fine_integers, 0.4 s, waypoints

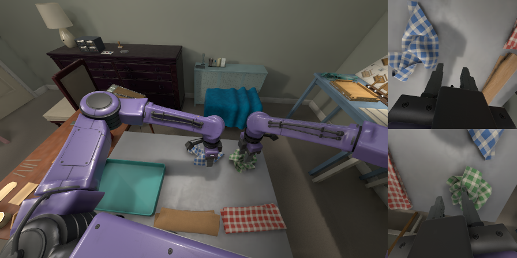R 483 -142 125, -9 -4 -100, 90 42 -10, 36. L 423 19 126, -8 -4 -100, -96 -27 9, 36. Base. Camera 127 19 669, 64 15 -75, 23 -97 0
48346,-14221,12539,-16575,-26053,1302,3633,42299,1900,12626,24415,-18485,-693,3620,0,0,0

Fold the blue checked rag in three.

51532,-6622,14160,-16396,-26785,15,4033,46131,8571,14211,23566,-20758,11,4020,3,0,-1
